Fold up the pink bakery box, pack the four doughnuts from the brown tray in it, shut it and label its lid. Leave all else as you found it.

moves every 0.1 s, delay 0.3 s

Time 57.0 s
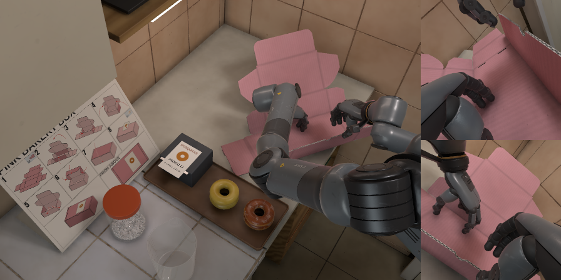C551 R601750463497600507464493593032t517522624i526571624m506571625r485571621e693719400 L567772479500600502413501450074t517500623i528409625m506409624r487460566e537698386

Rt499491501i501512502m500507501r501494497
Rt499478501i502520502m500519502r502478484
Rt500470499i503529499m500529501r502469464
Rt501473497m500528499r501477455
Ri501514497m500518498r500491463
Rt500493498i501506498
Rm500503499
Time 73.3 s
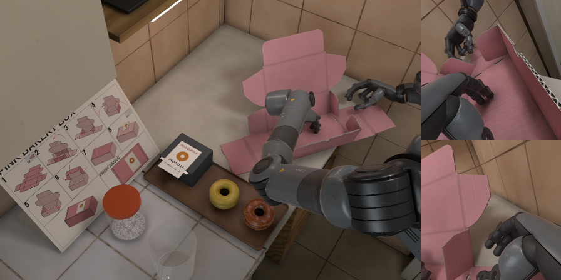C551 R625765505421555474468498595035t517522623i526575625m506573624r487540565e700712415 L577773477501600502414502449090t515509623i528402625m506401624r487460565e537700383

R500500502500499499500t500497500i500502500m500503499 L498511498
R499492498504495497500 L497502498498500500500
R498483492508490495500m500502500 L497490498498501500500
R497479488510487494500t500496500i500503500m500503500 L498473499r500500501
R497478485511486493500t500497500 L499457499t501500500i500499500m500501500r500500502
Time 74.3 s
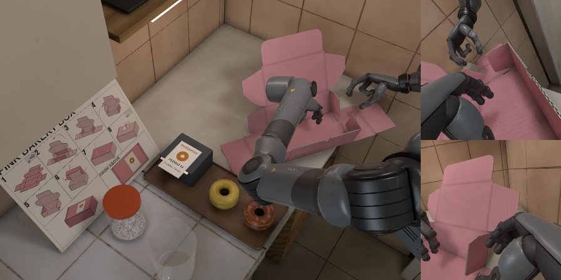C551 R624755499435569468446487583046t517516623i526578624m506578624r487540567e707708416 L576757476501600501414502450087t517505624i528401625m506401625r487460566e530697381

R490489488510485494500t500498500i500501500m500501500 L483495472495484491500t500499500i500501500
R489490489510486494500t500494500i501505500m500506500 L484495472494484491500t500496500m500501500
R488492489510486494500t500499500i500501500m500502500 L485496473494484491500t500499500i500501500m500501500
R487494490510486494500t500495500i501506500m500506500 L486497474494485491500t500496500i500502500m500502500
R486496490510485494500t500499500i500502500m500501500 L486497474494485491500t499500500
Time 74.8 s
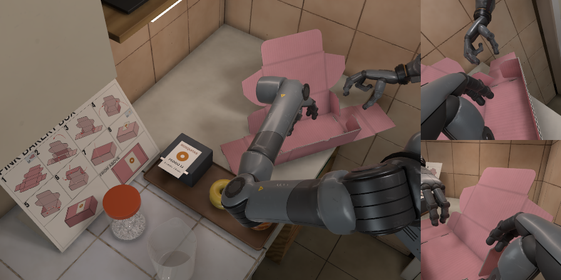C551 R620748493453582467424481562056t516510623i527583624m506583624r487540567e709704420 L569747465513599496427507432085t517504624i528403625m506403625r487460567e521699366

R485496490510485494500t500494500i501506500m500505500 L486497473494485491500t500496500
R484497490510486494500t500498500i500501500m500501500 L487498473494485491500t499500500i500501500m500501500
R482498491510486494500t501494500i500505500m500506500 L488499474494485491500t500496500i500501500m500502500r500500499
R481499491510485494500t501499500i500501500m500501500 L489500475493485490500t500501500i500501500r500501500
R480500492510485494500t500495500i501505500m500506500 L490502476493486490500t500497500i500501500r500500499
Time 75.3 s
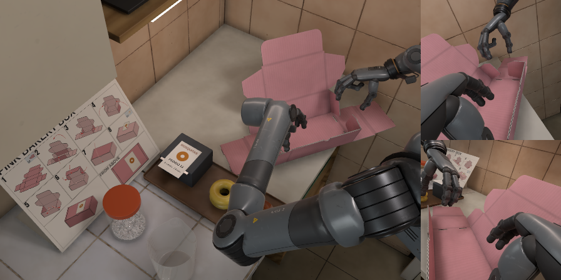C551 R613746488471592473408481535066t516506623i527588625m506588624r487540567e708701427 L562744450531595492452509413079t517501624i528405625m506404625r487460567e517702346

R480502493510486494500t500498500i500501500m500501500 L491503478493486490500t500501500i500501500m500502500r500500501
R478503493510486494500t500494500i501505500m500505500 L491504479493486490500t500497500r500499500
R477504493510485494500t500498500i500502500m500501500 L492506480493486491500t500500499i500501500
R478506494510486495500t500496500i500505500m500505500 L493508482492486491500t500498500m500501500
R480510495508488496500 L494510485492486490500t500493500i500504500m500504500r500500498
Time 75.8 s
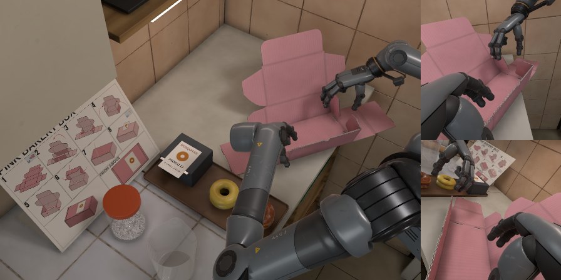C551 R604746484488598486401489506077t517500623i528593625m506594624r487540567e702700435 L556744437550586493479504402075t517498624i528407625m506407625r487460566e517701328

R487522497505493498500 L495512488492487490500t500499500i500499500m500501500r500501500
R495534499502497499500t500499500 L496515491492487491500i500501500m500501500
R500541499 L499521495492489492500t500503500i500501500r500500501
R501540500 L501528498494492494500
R500536499 L504535501497495497500
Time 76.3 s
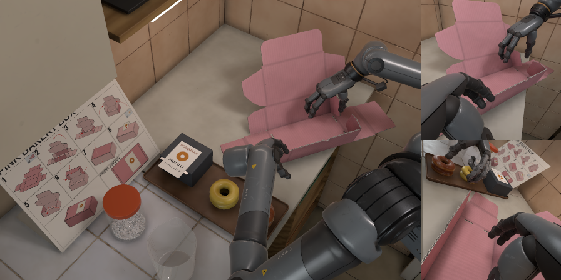C551 R594751482499600499402499483087t517495623i528599625m506599624r487540567e692701441 L553748428566575497504492400067t517493624i528409625m506410625r487460565e521701316

R500530499 L506539503499498499500
R500524500 L505527502
R500518500 L502511501
R500510500
R502510500
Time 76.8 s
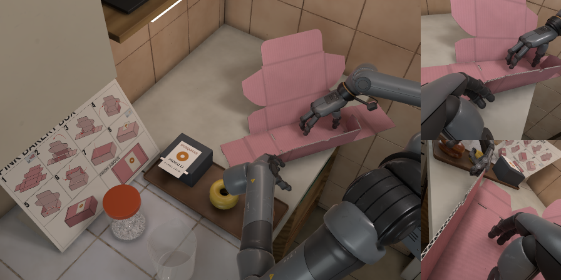C551 R594771482499600499402499482088t517495623i528599625m506599624r487540567e688705438 L554764428573568499516482403070t517496624i528410625m506410625r487460566e526706317

Rt500503501
Rt500504501m500502501
R503510500t499505501
Rt499506501
Rm500503501 L499500502
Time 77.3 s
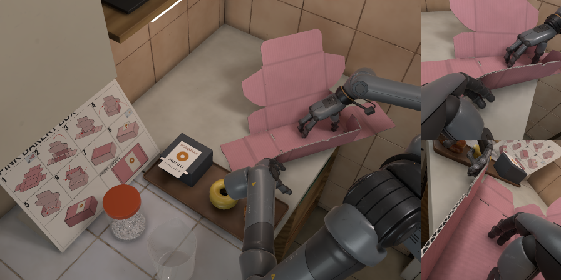C551 R593774482499600501402499482090t517491623i528599625m506598624r487540567e686706438 L555767427573568500516482403070t517496624i528410625m506410625r487460566e527707318

Rt499506501 L498500502
hold
Rt499507501m500503501
Rt499507502
hold
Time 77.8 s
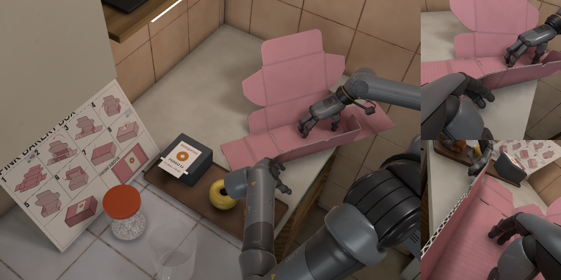C551 R593774482499600501402499482089t517492623i528599625m506599624r487540567e686706438 L555766427573568500516482403070t517496624i528410625m506410625r487460566e527707318

Rt499507502 L496501509
Rt499507501m500503501 L490501521499500500500
Rt499507501 L487501530
Rt499507501 L489501531501500498500t500493500i500503500m500503500
L493501529502499497500t501484500i500507500m500507499r500500497
Rt499508501 L498500527502498498500t501473498i499513500m500513499
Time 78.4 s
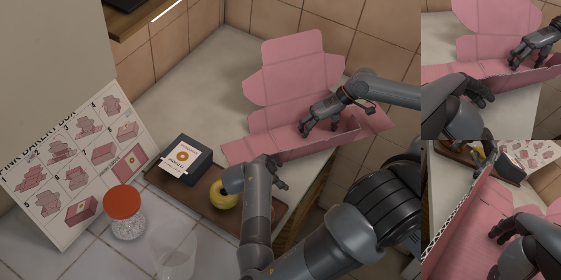C551 R594774482499600501402499482089t517494624i528599625m506599625r487540567e687706438 L552766432573568499516482403070t517496624i527410625m506410625r487460566e526708321

L502501526503498498500t501474496i499513499m500514498r500500497
L505502525503498498500t499506500i500500499m500502501r500500503
L507503522502498498500t499512501i500498500m500499501r500500503
Rt499509502 L508504519502498498500i500495501
L509504515502498498500t500502500i500499501m500503500
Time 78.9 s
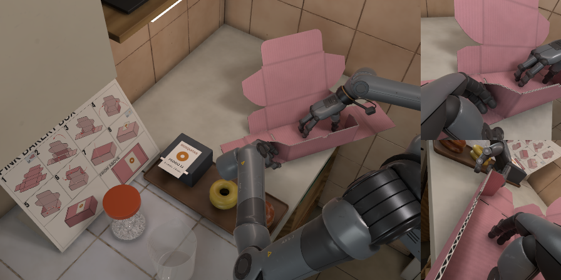C551 R594774482499600501402499482089t517493623i528599625m506599625r487540567e687706438 L551766446576565504517485403028t518470622i526426624m506424623r487460563e527710334

L509502510502498498500
L509501507t500495500i500504500m500504500
L509500506501499499500t500497500i500502500m500501500
Rt499509501 L509500506t501490499i500505499m500504499r500500499
Rm500502501 L509501505500500499500t502480496i499510498m500510498r500500497
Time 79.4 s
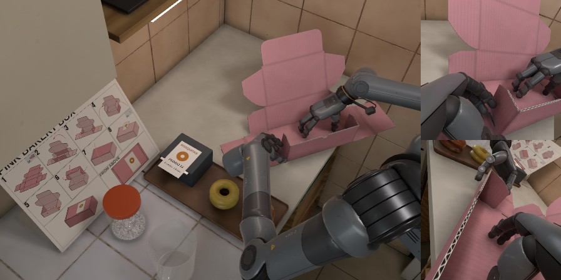C551 R594774482499600501402499482089t517494624i528599625m506599625r487540567e687706438 L556767453578562509520488403042t517483623i526424625m506424624r487460566e530713340

L509502504500500499500t501483496i499508498m500509498
Rt499510502 L510502503t502486497m500505499r500500497
L511502504t503487497i500505499m500504499r500500497
L511502505t503487497i500506499m500504499
L506501504t503486497i500505500m500505499r500499497
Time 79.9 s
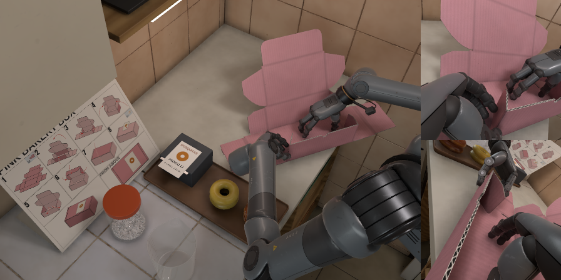C551 R594774482499600501402499482089t517493623i528599625m506599625r487540567e687706438 L560767454579561510521489403022t515472622i525433623m506433623r487460564e532714340

L502501504t502485496i500505500m500504499
Rm500502500 Lt503484495i500505499m500504499
Lt503483495i500507498m500505499r500499499
Lt503483495i499507498
Lt503485495i499508498m500504499r500500499
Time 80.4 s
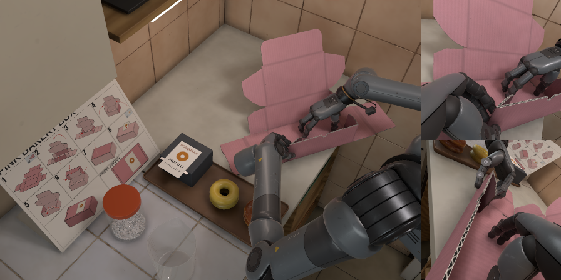C551 R594773482499600501402499483088t517495624i528599625m506599625r487540567e687706438 L563767454579561510520489403011t515466621i525439623m506439621r487459560e533715339

Rt500509501 Lt503485495i499508498m500504499r500500499
Lt503483494i499509498m500505499
Rt501509501m500500501 Lt503482493i499510497m500506499
Rm500499501 Lt504480492i499511496m500507498r500500499
Lt504478490i499512495m500507497
L500501504t504479491i499511496r500499499
Rm500498500 L498501504t503481493i499509497m500505498r500499499
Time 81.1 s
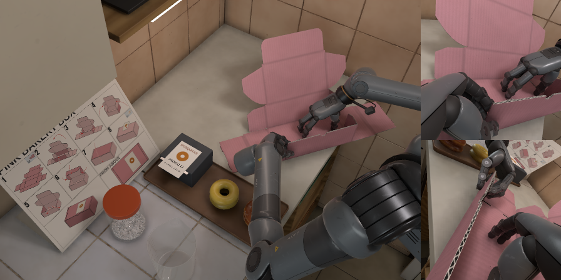C551 R594774482499600501402500483088t516495623i528599625m506601625r487540567e686706438 L563767455579561510521489403001t515461621i524443623m506445621r487458558e533715340

L496501504t502489497i500505499m500503499
L495501504t500499500i500501500m500501500r500501500
Rt502509501 L494502504t500500499i500500499m500500499r500501501
Rm500497501 L493502503t500500499i500499499m500498500
L493502503t500497499i500501500m500500499
Rt502509502 L493501502t500496499i500501500m500499501
Rm500496501 L491501502t499502499i500496500m500494501
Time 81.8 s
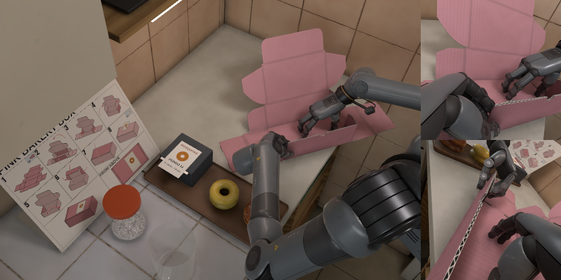C551 R594774482500600501402500483088t516495623i528599625m506601624r487540567e686706438 L563767455579561510520489403003t515463622i524443624m506445622r486458557e533715340

L489501501t500508500i501489500m500489502r500501504
Rm500495501 L480500498t500504500i501492500m500493502
Rt502509502 L466499492499501501500t501508500i501489500m500491501r500501505
L457498490499500502500t501505500i500495500m500494501r500501505e482488495
Rm500495502 L457498495499499503500t501505501i500497501m500494501
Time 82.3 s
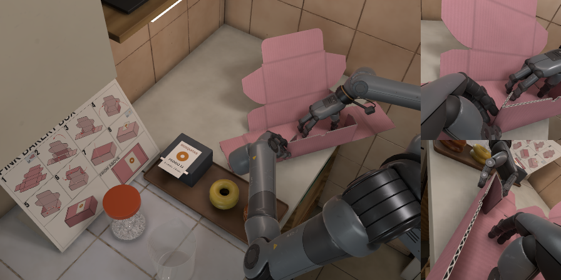C551 R593774482500600501402500482088t516495623i528599625m506600624r487540567e686706438 L559767455579561510520489403016t515470622i525437624m506439622r487458559e532714341

L463498508501497506500t501502501i500501501r500500503
Rt502510502 L473499526504494510500
L479500538506491513500m500501500r500500501
Rm500496501 L482500543506489513500t500499500m500501500
L482500544506489513500i500501500
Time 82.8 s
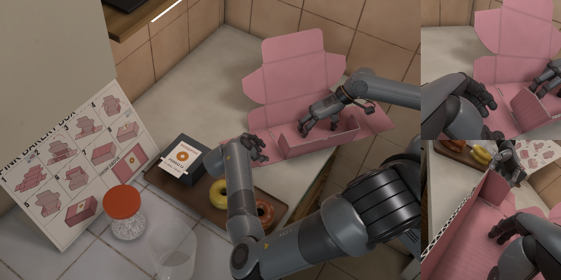C551 R593774482499600501402499482089t516494623i528599625m506599625r487540567e686706438 L540766453575565511523490403033t516478623i526428625m506429624r487460566e525709340

L482500543507489514500t500499500
L485500535506491512500
Rm500496500 L493501519
hold
hold
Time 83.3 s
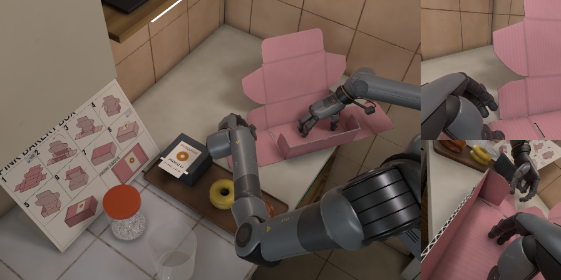C551 R593773482499600501402499482088t517494624i528599625m506599625r487540567e686706438 L528765475554578531540509409031t517477623i526430625m506430624r487460567e529711352

Rt503509501
Rm500495501
hold
L500502502
L500502502
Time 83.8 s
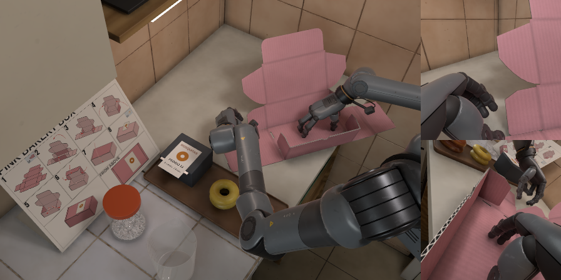C551 R593774482499600501402499482088t517494624i528599625m506599624r487540567e686706438 L526765479549580535543513411030t517477623i526430625m506430624r487460567e531711355

hold
Rt502510502
hold
L499501504
L495503518500500501500
Rt502511502 L492504534500501501500
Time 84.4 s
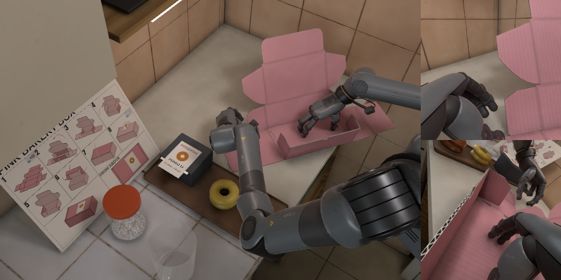C551 R593774482499600501402499482089t517494623i528599625m506599624r487540567e686706438 L527765479549580536543513411030t517477623i526430625m506430624r487460567e531711356

Rm500494501 L496504539500502501500
Rt503511502 L503504534
L513505520500501500500
L520504506500500499500t500502500i500498500m500498500
L519501490500500496500
